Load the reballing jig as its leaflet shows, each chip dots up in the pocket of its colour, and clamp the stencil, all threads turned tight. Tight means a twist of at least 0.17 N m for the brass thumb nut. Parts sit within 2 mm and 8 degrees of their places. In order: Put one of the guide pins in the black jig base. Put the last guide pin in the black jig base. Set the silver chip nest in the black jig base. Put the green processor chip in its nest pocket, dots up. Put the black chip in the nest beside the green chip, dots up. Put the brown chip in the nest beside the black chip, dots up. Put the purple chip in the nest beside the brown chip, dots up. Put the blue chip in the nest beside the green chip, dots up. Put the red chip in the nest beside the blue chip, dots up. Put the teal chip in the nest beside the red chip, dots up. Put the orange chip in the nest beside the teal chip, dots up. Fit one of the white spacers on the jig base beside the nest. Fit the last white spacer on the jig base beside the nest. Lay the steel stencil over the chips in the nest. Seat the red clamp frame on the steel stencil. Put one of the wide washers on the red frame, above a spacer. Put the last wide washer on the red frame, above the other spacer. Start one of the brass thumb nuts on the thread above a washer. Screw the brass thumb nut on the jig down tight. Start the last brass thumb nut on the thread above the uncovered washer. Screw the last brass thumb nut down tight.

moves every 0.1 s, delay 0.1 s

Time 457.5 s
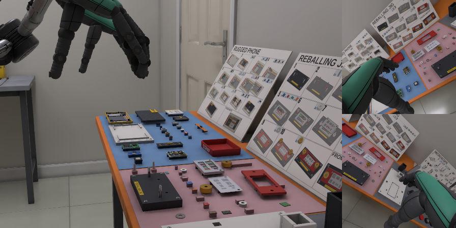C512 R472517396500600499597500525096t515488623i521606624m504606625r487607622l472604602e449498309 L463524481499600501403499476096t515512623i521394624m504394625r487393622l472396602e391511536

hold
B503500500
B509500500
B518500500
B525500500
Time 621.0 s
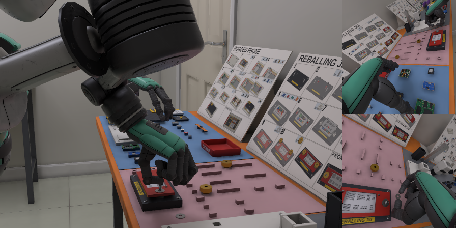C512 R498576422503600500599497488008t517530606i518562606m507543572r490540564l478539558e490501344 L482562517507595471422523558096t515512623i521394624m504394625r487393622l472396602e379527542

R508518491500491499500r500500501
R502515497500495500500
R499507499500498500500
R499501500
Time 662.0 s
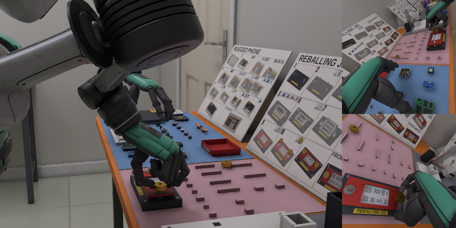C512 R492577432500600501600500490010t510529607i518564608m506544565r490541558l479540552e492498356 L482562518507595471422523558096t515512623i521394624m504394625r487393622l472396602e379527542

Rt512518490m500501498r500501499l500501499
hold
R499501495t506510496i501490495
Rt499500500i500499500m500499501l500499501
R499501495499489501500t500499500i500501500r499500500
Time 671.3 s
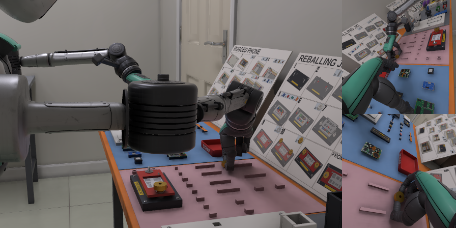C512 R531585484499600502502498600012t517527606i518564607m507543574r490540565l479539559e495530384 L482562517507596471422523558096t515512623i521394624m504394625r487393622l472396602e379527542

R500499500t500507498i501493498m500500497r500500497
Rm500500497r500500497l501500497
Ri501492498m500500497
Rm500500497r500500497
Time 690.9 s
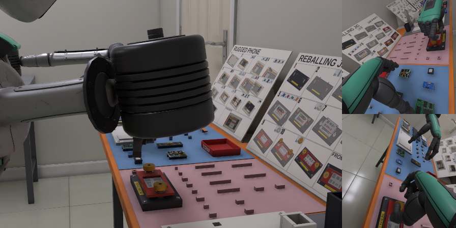C512 R481569459500600499483501599017t517524606i517568607m507543574r490540566l479539559e497521352 L482562517507596471422523558096t515512623i521394624m504394625r487393622l472396602e379527542

R512504497500452501500e504530524
R507504499500448501500e502520536
R503504500500445500500e500511546
R500506500500443500500e497506551
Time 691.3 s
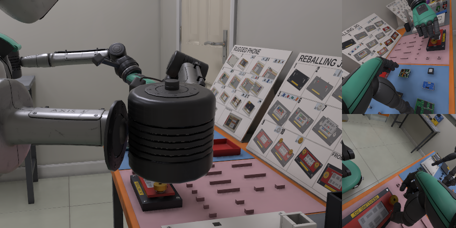C512 R485570458499600499422500562017t517524606i517569607m507543575r490540566l479539559e498530366 L482562517507596471422523558096t515512623i521394624m504394625r487393622l472396602e379527542

R499509500500443500500e493503553
R499510501500443499500e489499553
R499510500499447499500e488488547
R500510500499467499500e492486529
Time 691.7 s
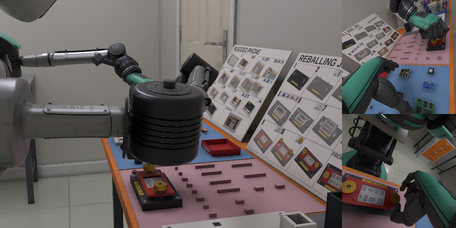C512 R485574458499600501400499494017t517524606i517569607m507543575r490540566l479539559e496531382 L482562517507596471422523558096t515512623i521394624m504394625r487393622l472396602e379527542

R501509500499488499500e496491511
R501506499
hold
hold
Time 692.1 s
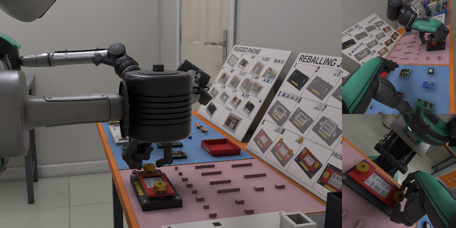C512 R485577458499600500406499465017t517524606i517569607m507543575r490540566l479539559e493527389 L482562517507596471422523558096t515512623i521394624m504394625r487393622l472396602e379527542

hold
Rt501504500i500496500
R499499500
Rt501504500i501496500
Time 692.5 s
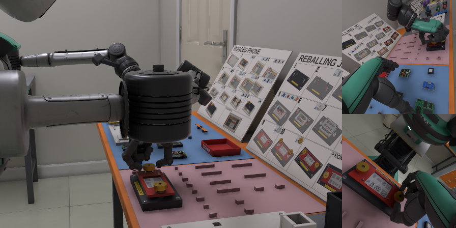C512 R485577458500600500406500465015t517526606i517567607m507543575r490540566l479539559e493527389 L482562517507596471422523558096t515512623i521394624m504394625r487393622l472396602e379527542

Rt500503500i500496500
Rt500497500i501496500
R500500500500504500500t500499500i500499500m500500499
R501500500500523500500t500502499i501497498m500500497r500500498l500500498
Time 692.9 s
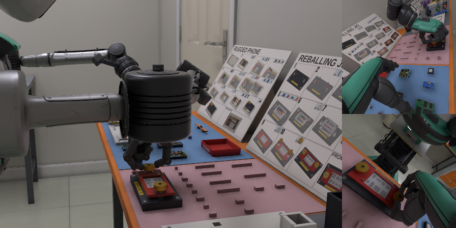C512 R485577458500600499406500466012t517527606i518564608m507543575r490540566l479539559e493527389 L482562517507596471422523558096t515512623i521394624m504394625r487393622l472396602e379527542

R502500500500544500500t500506498i501495497r500500497e512502462
R502500499500554500500m500500497l501500497
R502499499500556500500t501506498i501493498m500500497r500500497e509498447
R501499499501557500500m500500497r500500497l501501498
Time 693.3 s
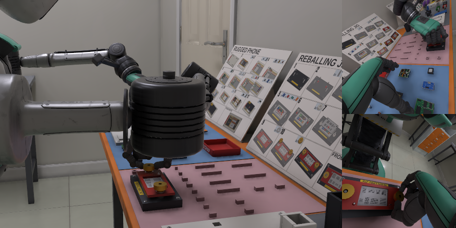C512 R485578458500600499404500527010t517529606i518564607m507543571r490540563l479539557e497528376 L482562517507596471422523558096t515512623i521394624m504394625r487393622l472396602e379527542

R501499499501557500500m500500497l501501498e501488449
R501500498501554501500m500500497r500500497l500500498
R500500499501550500500m500500497l500500498e495469468
R500499499501546500500e493461480
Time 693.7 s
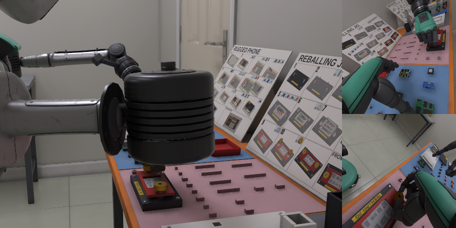C512 R486578458499600499461501592010t518529606i518564608m507543567r490540560l479540554e497520353 L482562517507595471422523558096t515512623i521394624m504394625r487393622l472396602e379527542

R499499499501541500500m500500497r500501497l500501498
R499500499500538500500
R498501498499539500500e498490502
R498501498500541500500m500501498r499501499l500501499e502508507
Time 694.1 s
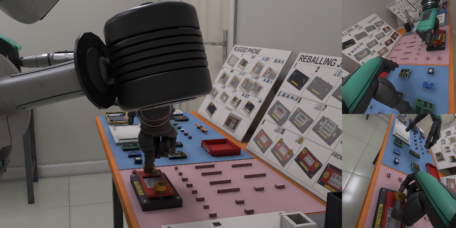C512 R486578457499600499511501599009t517529606i518564608m507543564r490541557l479541552e495509351 L482562517507596471422523558096t515512623i521394624m504394625r487393622l472396602e379527542

R499500499500544500500
R499500499500550499500
R499500500499554499500m500501500r500502499l500500499
R499500500499556499500e499495551
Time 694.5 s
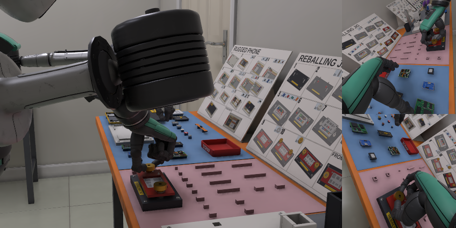C512 R486578457498600500572501569010t517530606i518564608m507544563r490542557l478542552e496510357 L482562517507596471422523558096t515512623i521394624m504394625r487393622l472396602e379527542

R499500500499557499500
R499500500499557499500e492503556
R499500500499557500500e489503551
R499500501499557500500
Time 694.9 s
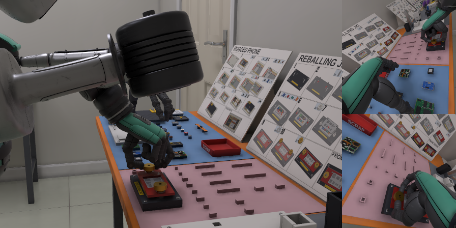C512 R485578457499600501600501494010t517529606i518564608m507545563r490543556l478542551e495510378 L482562517507596471422523558096t515512623i521394624m504394625r487393622l472396602e379527542

R499500501499551500500e492523535
R499500500499531500500
hold
R500500499499502500500
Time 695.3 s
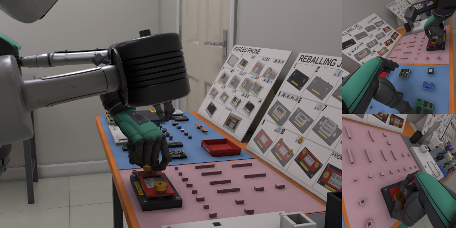C512 R485578457500600501580501439010t516529606i518564608m507545563r490543556l478542551e491516392 L482562517507596471422523558096t515512623i521394624m504394625r487393622l472396602e379527542

hold
Rt502504498i500495497
R500500500t500501499i500498499
R500500500500496501500t500499500i500501500
R500499500500478500500t500498500i500501500e502485488
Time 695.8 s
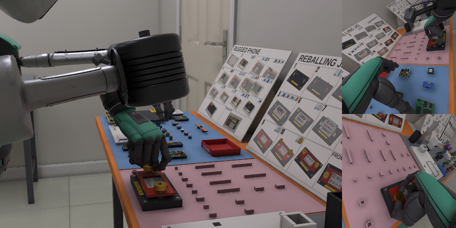C512 R485578457500600501580500439010t516529606i518564608m507545563r490543556l478542551e491516393 L482562517507596471422523558096t515512623i521394624m504394625r487393622l472396602e379527542

R501499499500461500500t500497500i500502500e504474476
R501499499500453500500t500497500i500503500
R501500499500452501500t499496501i500504500
R501499500500452501500t500497500m500500501
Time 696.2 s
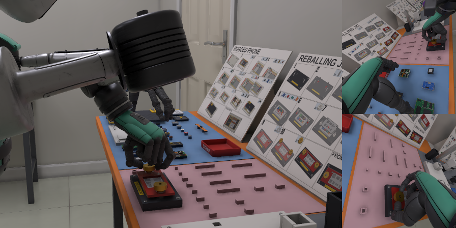C512 R485578457499600500600501492015t516526606i518567608m507545563r490543556l478542551e494509380 L482562517507595471422523558096t515512623i521394624m504394625r487393622l472396602e379527542

R501499500501452500500m500499505r500499502l500499501
R500499500501451500500t501500500i499500500m500498507r500498506l501498505
R500499500501451500500m500498508r500498504l501499504e502505454
R500500500501451501500t501501500m500500506r500498507l501499506
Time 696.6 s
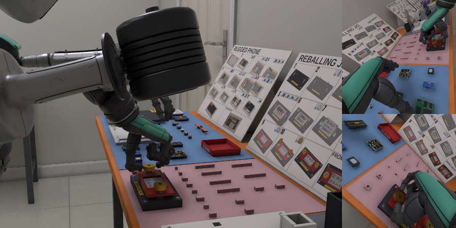C512 R486578457499600499585501552018t516524606i518570608m507544567r490542558l478540552e496510365 L482562517507595471422523558096t515512623i521394624m504394625r487393622l472396602e379527542

R501499501501456501500r500499505
R501499501501474500500m500501502l500499504e499503482
R501499500r500500502l500500502
R500500500501499501500
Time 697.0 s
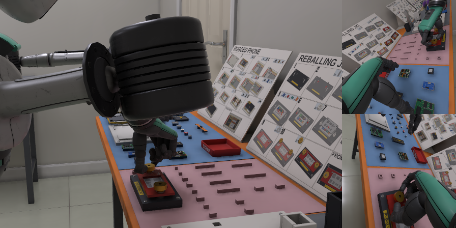C512 R486577457499600499542501591017t516524606i517569608m507544573r490540565l479539558e495511353 L482562517507596471422523558096t515512623i521394624m504394625r487393622l472396602e379527542

R500500500501500501500
hold
Rt501503500i501496500m500500501
Rt501505500i501495500
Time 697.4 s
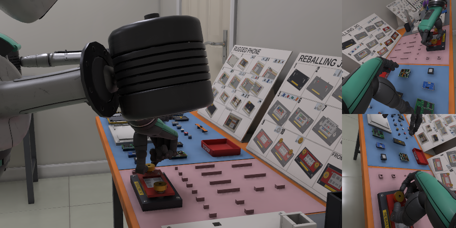C512 R486578457499600500541500591017t516525606i517569608m507544574r490540566l478539559e495512352 L482562517507596471422523558096t515512623i521394624m504394625r487393622l472396602e379527542

Ri501495500
Ri500495500
Rt500498500i500499500
Rt500505497i501493496m500500498r500500499l500500499
R500500500500504500500t501513494i503486492m500500497r500500497l501500497
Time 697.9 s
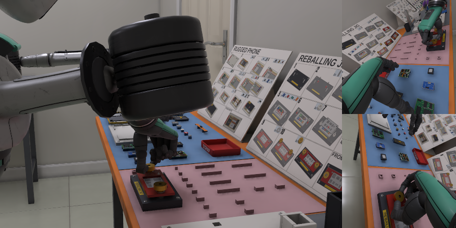C512 R486577457499600500541500591012t517527607i518564608m507544574r490540566l478539559e495512352 L482562517507596471422523558096t515512623i521394624m504394625r487393622l472396602e379527542

R499500499499519500500t502518492i504483490
R499499499499534500500m500500497r500500497
R498500500500541500500t502519491i500481489m500500497r500500497l501500498e501493531
R497500501500542500500t504519491i492484490m500500497l500500498
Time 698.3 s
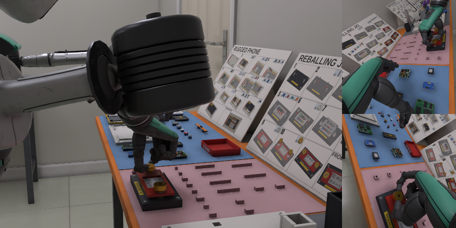C512 R486578457498600500564501577009t516529606i529561607m507544571r490540563l479539557e496511356 L482562517506596471422523558096t515512623i521394624m504394625r487393622l472396602e379527542

R498500501500543499500t507518491i493483490m500500497r500500497l500500498
R500500499500543499500t508518491i499480488m500500497r500500497l500500498e496498541
R500501499499543500500
R500501498499539500500i503480487m500500497r500501498l500501498
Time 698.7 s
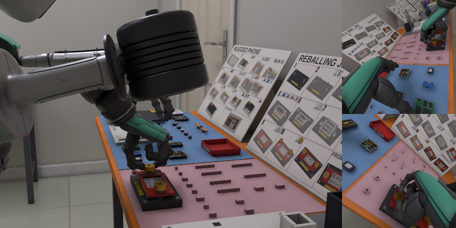C512 R485577457499600502598501518009t514530607i518564609m507544567r490540559l479539554e495510377 L482562517507596471422523558096t515512623i521394624m504394625r487393622l472396602e379527542

R500501498499524500500
R500501498499509500500
Rm500501498r500501499l500501499
hold
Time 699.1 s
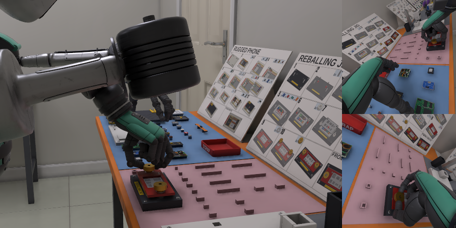C512 R485577457499600501599501489009t514530607i518564609m507544564r490541558l479540552e494511382 L482562518506595471422523558096t515512623i521394624m504394625r487393622l472396602e379527542

Rt506514494i502485492
Rt502504498i501495498m500499501
R500500498500495500500t500499500i500501500r500499501l500499501
R500500498500475501500t500498500i500502500e504493477
R501501499500455501500t499497500i499503500
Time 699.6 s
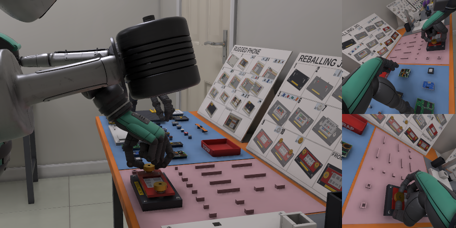C512 R485577457500600501600501497010t514529607i518565609m507544564r491541557l478541552e495510378 L482562517507595471422523558096t515512623i521394624m504394625r487393622l472396602e379527542

R501500499500445500500t499497500i500503500e506498448
R501499500500443500500t500495501i500505499m500500502r500500501l501500501
R500499500501443500500t502497500i500504499m500500506r500500502l501499502e500504450
R500500501501448500500i499502499r499501505l501499505
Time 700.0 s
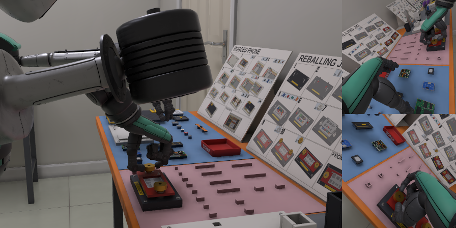C512 R486578457499600499580502560016t514525607i518568609m507544565r491540558l478540553e496510363 L482562517507596471422523558096t515512623i521394624m504394625r487393622l472396602e379527542

R501498501502467500500t502501499m500500506r499500504
R501498501502487500500m499500505r500500503
Rr500500502l500500502
Rt501500500i500499500r500500502l500500502
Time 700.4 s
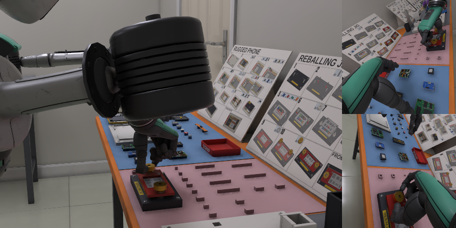C512 R486578457499600500542501591018t516524606i517570608m506544573r490540563l479539557e496512352 L482562517507596471422523558096t515512623i521394624m504394625r487393622l472396602e379527542

Rm500500501r500500502
Rr500500502
R499499499
R499500499
hold
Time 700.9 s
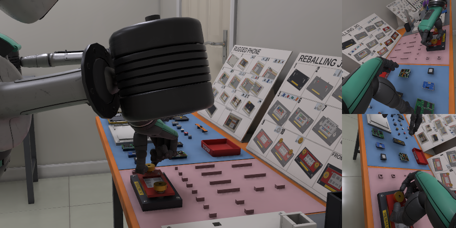C512 R486578457499600500542500591017t517524606i517569608m506543574r490540566l479539559e496512352 L482562517507596471422523558096t515512623i521394624m504394625r487393622l472396602e379527542

hold
hold
Rt501505500i501495500
hold
Ri501495500
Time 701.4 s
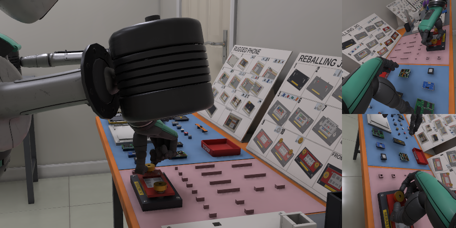C512 R486578457499600500541500591014t517526607i518567608m506543574r490540566l479539559e496512352 L482562517507596471422523558096t515512623i521394624m504394625r487393622l472396602e379527542

Rt500502500i500495500
Rt500500499i500497499
R499499500500503500500t500508496i501490495m500500497r500500498l500500498
R499500499500517501500t501515493i503484491r500500497
R499500499500533500500t502517492i504483490m500500497l501500497e501494521
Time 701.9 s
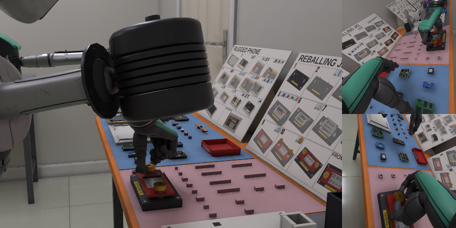C512 R486578457499600500543500590010t517528606i518564608m506543574r490540566l479539559e496512352 L482562517507596471422523558096t515512623i521394624m504394625r487393622l472396602e379527542

R499500499499541500500t503519491i504481489m500500497r500500497
R499500499499543500500m500500497r500500497l501501498e500493537
R499500499500543500500t507518491m500500497l501501498
R498500499500543499500m500500497r500500497l500500498
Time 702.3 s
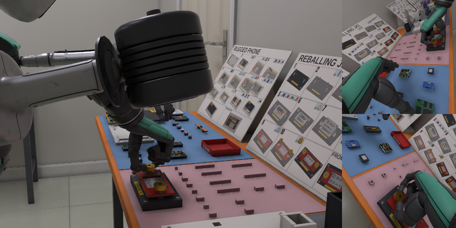C512 R486578457498600501587501549009t511530606i519564608m506544569r490540561l479540556e496510367 L482562517506596471422523558096t515512623i521394624m504394625r487393622l472396602e379527542

R497500500499543499500m500500497l500500498e494501544
R497500502499541500500
R497500503500526500500t510518491i503483490m500500497r500501497l500501498
hold
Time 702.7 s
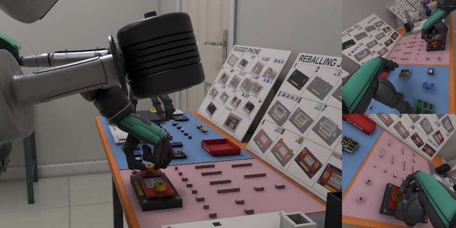C512 R486578456499600501600501497007t510531606i518562607m506544566r490540559l479540553e495511379 L482562517507596471422523558096t515512623i521394624m504394625r487393622l472396602e379527542

hold
Rt508516491m500501499r499501499l500501499
R498500507499500500500t506513494i499485491r500501499
Rt502504498i499495498r500501500
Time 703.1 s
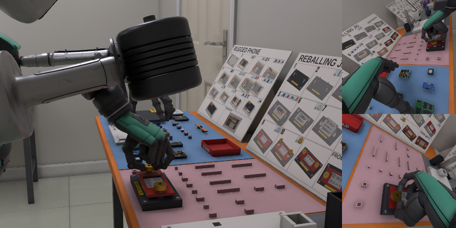C512 R485578455499600501599501488006t512532606i522562608m506544563r490542557l478541552e494511381 L482562517507596471422523558096t515512623i521394624m504394625r487393622l472396602e379527542

R498500506500495500500t500499500i499500500m500499501r500499500l500499501
R499500506500476500500t501498500i500501500e503495483
R500500504500455501500t502497500i501502499e505493463
R500500502500445500500t502497500i501502499e506497450
